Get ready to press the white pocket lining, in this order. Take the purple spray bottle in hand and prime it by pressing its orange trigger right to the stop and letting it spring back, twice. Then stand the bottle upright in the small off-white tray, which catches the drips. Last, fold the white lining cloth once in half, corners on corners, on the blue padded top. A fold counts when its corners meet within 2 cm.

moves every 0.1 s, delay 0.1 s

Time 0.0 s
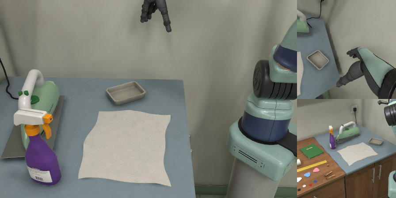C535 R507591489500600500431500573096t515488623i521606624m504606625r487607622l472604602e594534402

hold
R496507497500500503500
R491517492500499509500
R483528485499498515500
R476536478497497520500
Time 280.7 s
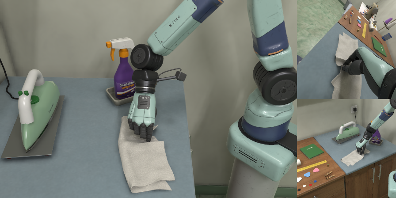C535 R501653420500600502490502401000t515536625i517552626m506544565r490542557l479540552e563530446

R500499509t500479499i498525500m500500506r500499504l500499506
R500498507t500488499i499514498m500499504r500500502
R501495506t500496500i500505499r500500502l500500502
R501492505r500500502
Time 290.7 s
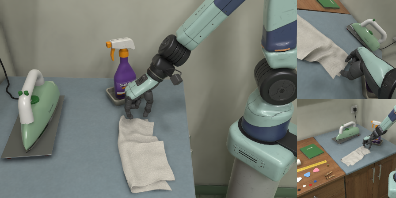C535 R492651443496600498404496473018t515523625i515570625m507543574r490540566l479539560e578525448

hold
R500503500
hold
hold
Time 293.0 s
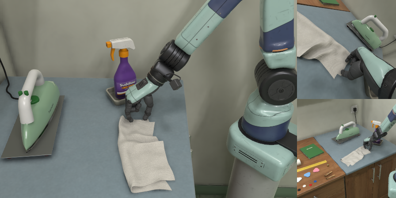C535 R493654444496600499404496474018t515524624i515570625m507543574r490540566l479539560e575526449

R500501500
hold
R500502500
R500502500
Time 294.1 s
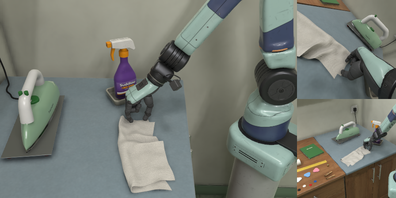C535 R493654444497600499404496474018t514524624i515570625m507543574r490540566l479539560e575526449

hold
Ri501499500
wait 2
R500502500500500499500t502499501
hold
Ri499500500
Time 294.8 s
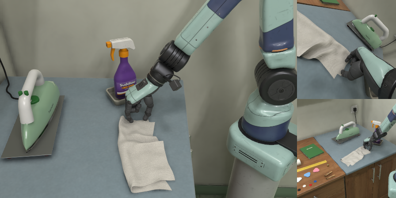C535 R492654444497600499404497474018t515524624i516570625m507543574r490540566l479539560e575526449

R500502500500500499500
hold
hold
hold
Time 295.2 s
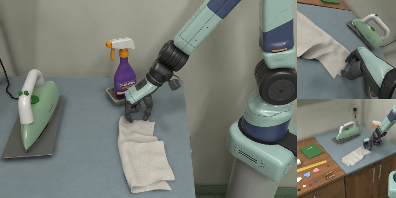C535 R492654444498600499404498474018t515524624i515570625m507543574r490540566l479539560e575526449

hold
Ri502506500
Ri502509501
Ri502509501
Ri503509501
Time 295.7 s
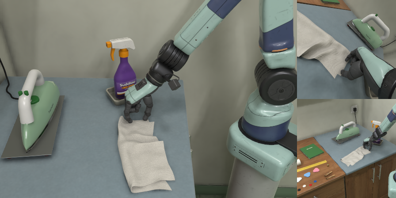C535 R492654444498600499404498474020t515524624i517574626m507543574r490540566l479539560e575526449

Ri503509501
Ri503509501
Ri502509500
hold
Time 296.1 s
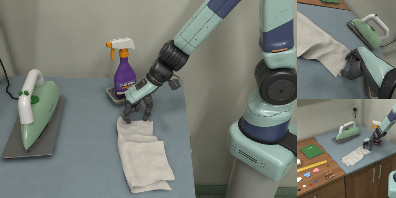C535 R492654444498600499404498474022t516524625i519580626m507543574r490540566l479539560e575526449

hold
Ri501507499
Ri501507499
hold
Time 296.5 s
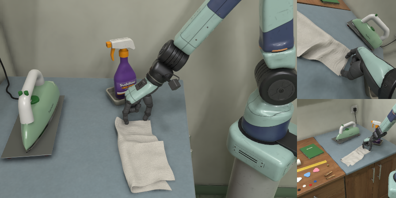C535 R492654444498600499404498474027t515524625i521588626m507543574r490540566l479539560e575526449

hold
Ri500502500
hold
R500501499
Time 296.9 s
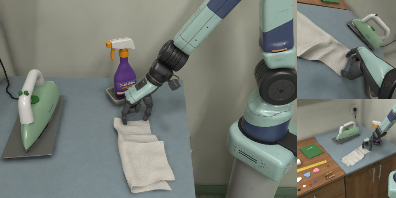C535 R492654444498600499404498474029t515524624i521591625m507543574r490540566l479539560e575526449

R500500499
R500496499
R501491499
R501481499
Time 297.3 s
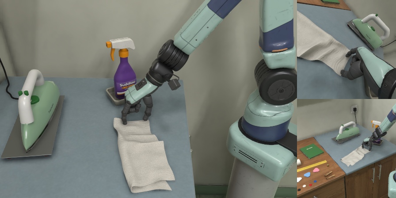C535 R493653444498600499404498474030t516523625i521592625m507543574r490540566l479539560e576526449

R500469499
R503466492500495500500
R506474486501491500500
hold
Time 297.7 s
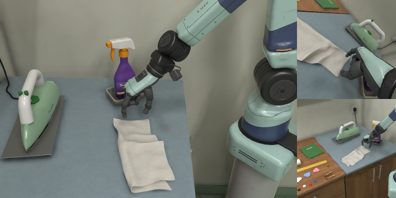C535 R493644441498600499405498470030t516523625i521592625m507543574r490540566l479539560e585524446

hold
R501499497
hold
hold
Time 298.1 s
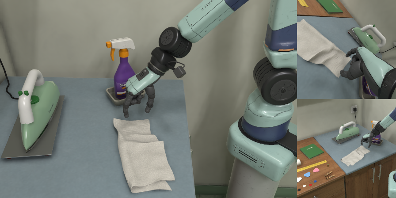C535 R494643440498600500406498466030t516523625i521592625m507543574r490540566l479539560e587524446

hold
R503500492500495500500
R507500483500489500500
R511500472500483500500
R513499465500479500500
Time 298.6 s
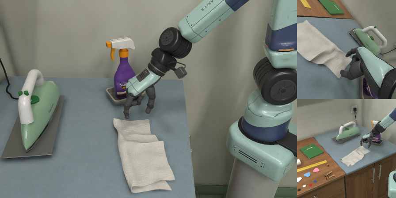C535 R495643437498600500408498460030t516523625i521592625m507543574r490540566l479539560e587524446

R514499462500477499500
R515499460500476499500
R515500460500476499500
R516500460500475500500
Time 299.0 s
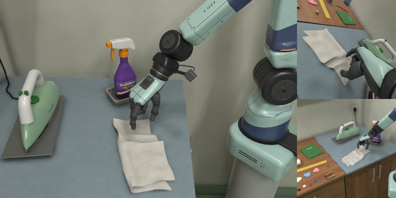C535 R499643426499600500419499441030t516523625i521592625m507543574r490540566l479539560e587524446

R515500460500475500500
R515499460500475500500
R515499460500476499500
R516499460500476499500
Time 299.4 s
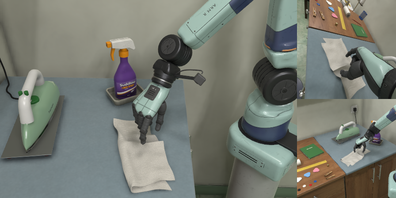C535 R504643413499600500439499421030t516523625i521592625m507543574r490540566l479539560e586524445

R515499460500476499500
R515500461500476499500
R513500466500479499500
R511500472499483500500
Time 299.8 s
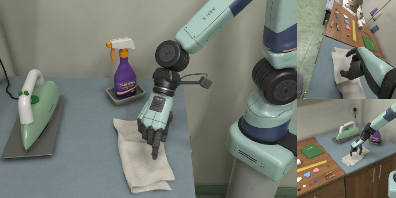C535 R510642399500600500466500406030t516523625i521592625m507543574r490540566l479539560e582525444

R507500482499489500500
hold
hold
hold
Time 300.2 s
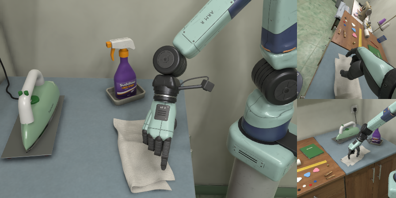C535 R512642393500600500477500403030t516523625i521592625m507543574r490540566l479539560e580525443

hold
R499501499500495500500t499491499i494493500
R499501497501490500500
R498502494501485500500i495493500
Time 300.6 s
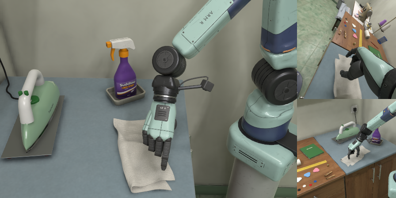C535 R512642392500600500482500402033t516517624i516587625m507543574r490540566l479539560e578525443

R498503492501481500500i499494500
R497504491501478500500i500499500
R497504491501476500500t500506500i500495500m500500499l500500499
R497504491500476500500t500500501i500499500m500501500l501500500
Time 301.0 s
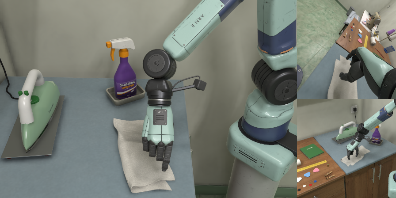C535 R512643390500600501501501400034t515514624i515583625m507543574r490540566l479539560e574527443

R497504491500476500500t500505500i500494500m500500499l500500499
R497504491500476500500t500497500i500499500m500500501l500500501
R497504491501476500500
R496504491501476500500
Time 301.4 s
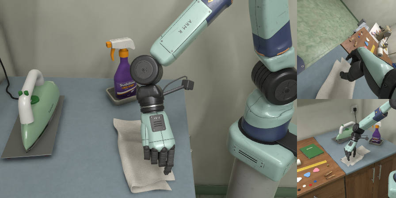C535 R510645387499600501531501405031t515515624i515579625m507543574r490540566l479539560e563530441

R497504491501476500500i500501500
R497504491501476500500
R497505491501477500500
R497509492501478500500
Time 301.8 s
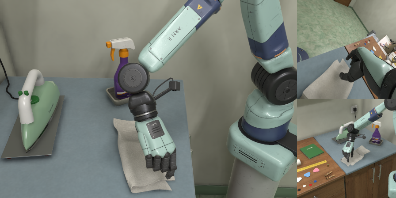C535 R510646384499600502553502415033t515514624i515580625m507543575r490540566l479539560e558532439

R497514493500481500500
R498518495500487500500
R499519497500493500500
R500515499
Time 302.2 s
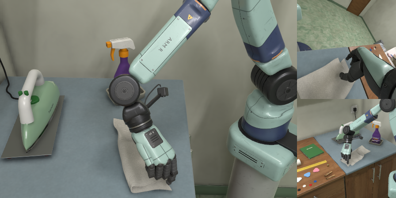C535 R509651382498600502569503428033t515514624i515580625m507543575r490540566l479539560e549537436

hold
hold
hold
hold
R500501500
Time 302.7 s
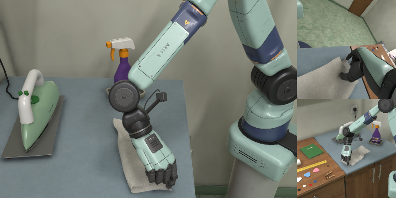C535 R509653382498600502569503428033t515514624i515580625m507543575r490540566l479539560e548538435

R500502500
R500503500
R500503500
R500503500
hold
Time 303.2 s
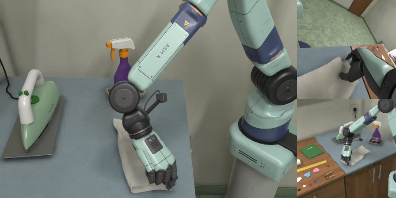C535 R509654382498600502569503428033t515514624i515580625m507543575r490540566l479539560e548538435

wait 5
R500502500i500501500
hold
hold
R500502500500499500500
R499502499500497501500
R499502499500494501500
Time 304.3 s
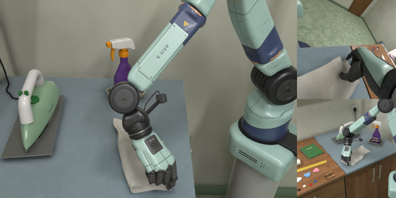C535 R509654382498600502570502428033t515514624i515580625m507543575r490540566l479539560e547539435

R498502498501491501500
R498502498501489500500e495505490
R498502497501488500500e495505487
R498502497500488500500e496505486
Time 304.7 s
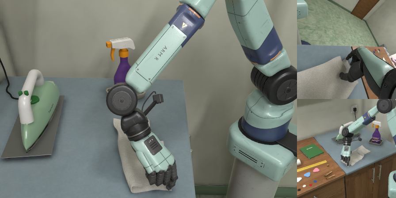C535 R508654381498600502576503435033t515514624i515580625m507543575r490540566l479539560e546540433

R498502497500488500500e497505486
R498502498500490500500i500501501e498504487
R499502499501493500500
R500502499501496501500
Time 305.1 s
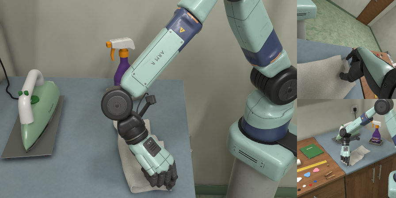C535 R508654380498600501584502445033t515514624i515580626m507543575r490540566l479539560e545541429

hold
hold
Ri500502500
hold
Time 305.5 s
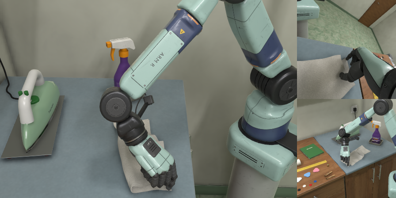C535 R508654380498600501585503447033t515514624i515580626m507543575r490540566l479539560e545541428

R500503501500502500500
R501503502500507500500
R502502503501512500500
R503502504501516501500i500502499
R503502503501516501500
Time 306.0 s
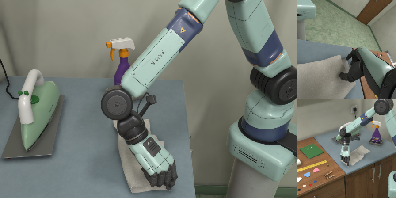C535 R508654381498600501580502441033t515514624i515580626m507543575r490540566l479539560e546541429

R503502503500514501500
R502502502500510500500i500502500
R501502502499506499500
R500502501499503499500t500499500
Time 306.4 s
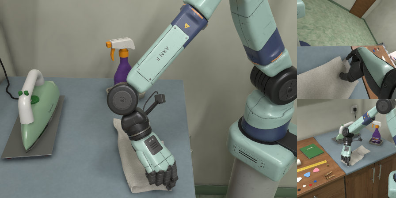C535 R509654382499600501571502429033t515514624i515580625m507543575r490540566l479539560e549538431

Ri500503501
hold
hold
Ri499502501
hold
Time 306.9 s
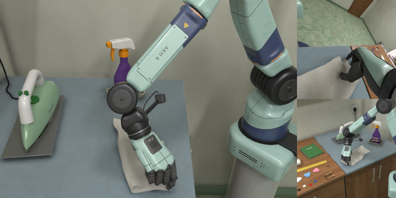C535 R509654382499600501570501428033t515514624i515580626m507543575r490540566l479539560e549538431

R500503499500497500500
R499503499501494500500t501499501
R498503498501491500500i500502500
R498503497501489500500t500499501
R498503497500488501500t499499500
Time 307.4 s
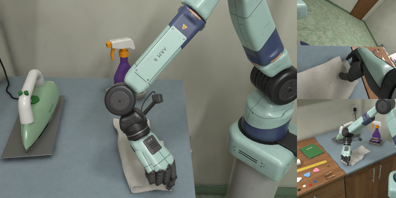C535 R508654381499600501575501434034t517513625i515580626m507543575r490540566l479539560e547539430

R498503497500488500500
R498503497500489500500i500502499
R499503497500490500500t497500499
R499503498
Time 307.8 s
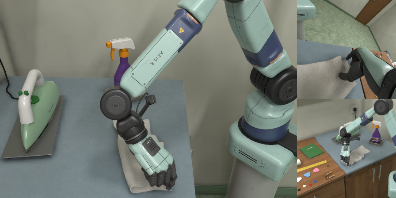C535 R508654381499600500582501443034t517513625i515581625m507543575r490540566l479539560e545541429

R500503499500495500500t495500500e499502494
hold
Rt496500500
R500502499500500500500
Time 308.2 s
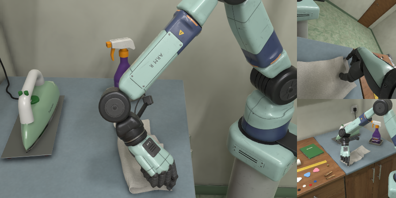C535 R508654380499600501585501447035t516513625i515581625m507543575r490540566l479539560e545541428

R500502499i501500501
hold
Rt497501500
hold
Rt499501500
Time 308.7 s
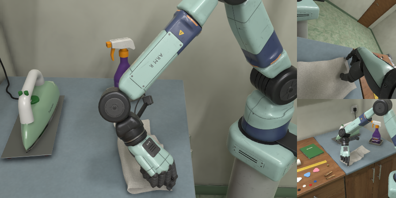C535 R508654380499600500585501447034t513513624i515581626m507543575r490540566l479539560e545541427

Rt500501500
R500503500500498500500t501501500
R499503499500495500500i500499500e499502493
R499503498500492501500t501501500i500499500e499503489
R499503497501491501500t501501500i500499500e500504487
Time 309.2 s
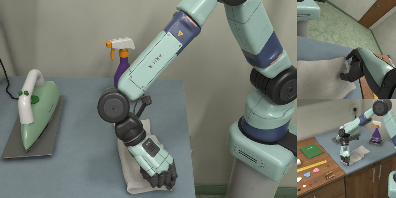C535 R507654380499600500587501450034t515513624i515581626m507543575r490540566l479539560e545542426

R499503498501492501500e499503489
hold
hold
hold
